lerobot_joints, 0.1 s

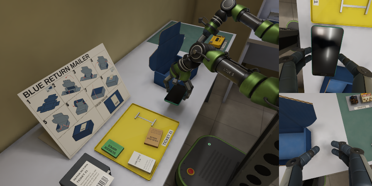R joints 14 -15 117 42 -92 68, 442 -227 155, 42 -3 -91, 7 -100 6, 30, tips 0 -24 145, 12 23 146, -12 23 146. L joints -19 -29 120 -22 -57 -145, 328 173 97, -2 0 -100, 98 18 -2, 65, tips 0 41 145, 12 -42 146, -12 -42 147. Torso joints 707. Base. Camera 35 778 667, 49 -57 -66, -75 -66 1
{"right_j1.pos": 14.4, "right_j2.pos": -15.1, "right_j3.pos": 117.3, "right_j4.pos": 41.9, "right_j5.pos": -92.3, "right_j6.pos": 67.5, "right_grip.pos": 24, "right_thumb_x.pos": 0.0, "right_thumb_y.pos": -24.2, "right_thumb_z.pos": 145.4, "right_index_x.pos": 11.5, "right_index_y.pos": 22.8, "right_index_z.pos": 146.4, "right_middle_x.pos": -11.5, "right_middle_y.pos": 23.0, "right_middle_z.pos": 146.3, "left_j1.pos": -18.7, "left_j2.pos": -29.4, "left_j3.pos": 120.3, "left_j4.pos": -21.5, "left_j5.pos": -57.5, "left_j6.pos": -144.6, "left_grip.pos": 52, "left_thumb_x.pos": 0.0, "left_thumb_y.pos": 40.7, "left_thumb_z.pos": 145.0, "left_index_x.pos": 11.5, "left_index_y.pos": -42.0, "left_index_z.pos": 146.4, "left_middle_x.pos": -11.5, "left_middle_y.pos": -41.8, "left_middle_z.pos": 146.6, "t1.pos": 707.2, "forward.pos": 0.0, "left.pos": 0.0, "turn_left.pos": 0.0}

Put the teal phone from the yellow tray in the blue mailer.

{"right_j1.pos": 14.5, "right_j2.pos": -15.1, "right_j3.pos": 117.2, "right_j4.pos": 41.9, "right_j5.pos": -92.3, "right_j6.pos": 67.5, "right_grip.pos": 23, "right_thumb_x.pos": 0.0, "right_thumb_y.pos": -23.7, "right_thumb_z.pos": 145.3, "right_index_x.pos": 11.5, "right_index_y.pos": 22.9, "right_index_z.pos": 146.2, "right_middle_x.pos": -11.5, "right_middle_y.pos": 23.5, "right_middle_z.pos": 146.3, "left_j1.pos": -25.0, "left_j2.pos": -24.8, "left_j3.pos": 120.8, "left_j4.pos": -23.2, "left_j5.pos": -64.1, "left_j6.pos": -141.8, "left_grip.pos": 40, "left_thumb_x.pos": 0.0, "left_thumb_y.pos": 23.9, "left_thumb_z.pos": 142.4, "left_index_x.pos": 11.5, "left_index_y.pos": -27.0, "left_index_z.pos": 144.6, "left_middle_x.pos": -11.5, "left_middle_y.pos": -26.8, "left_middle_z.pos": 144.8, "t1.pos": 707.2, "forward.pos": 0.0, "left.pos": 0.0, "turn_left.pos": 0.0}
